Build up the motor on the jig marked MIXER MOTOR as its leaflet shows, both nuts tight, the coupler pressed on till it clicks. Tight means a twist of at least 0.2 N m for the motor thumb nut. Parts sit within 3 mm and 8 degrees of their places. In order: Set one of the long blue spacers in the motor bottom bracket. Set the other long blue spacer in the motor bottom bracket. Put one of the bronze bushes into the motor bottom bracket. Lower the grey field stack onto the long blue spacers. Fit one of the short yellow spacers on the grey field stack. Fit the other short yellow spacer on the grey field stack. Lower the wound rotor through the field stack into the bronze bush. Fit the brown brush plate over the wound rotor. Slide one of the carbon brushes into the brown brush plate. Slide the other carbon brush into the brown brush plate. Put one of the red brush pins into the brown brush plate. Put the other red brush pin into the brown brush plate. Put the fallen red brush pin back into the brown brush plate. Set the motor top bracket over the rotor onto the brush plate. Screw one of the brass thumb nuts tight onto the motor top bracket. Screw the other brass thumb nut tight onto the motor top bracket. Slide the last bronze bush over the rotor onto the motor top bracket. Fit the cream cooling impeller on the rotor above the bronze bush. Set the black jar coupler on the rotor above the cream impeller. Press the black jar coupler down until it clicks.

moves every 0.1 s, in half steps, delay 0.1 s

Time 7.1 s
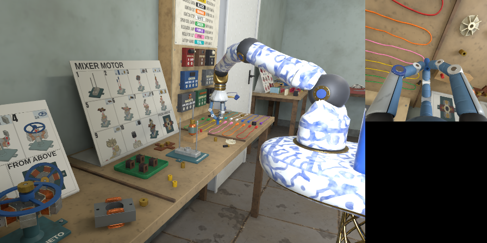C514 R550578588500600501431501427009t500489646i512507646m489506646e565492511

R445458417e471444431
R445458417e477448431
R447458416500498500500e479452430
R445458417
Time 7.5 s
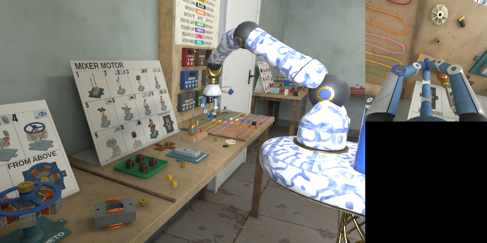C514 R537568569500600501432500427009t500489646i512507646m489506646e558479496

R445458417
R445458417499498499500
R447460416
R445460417e495474439
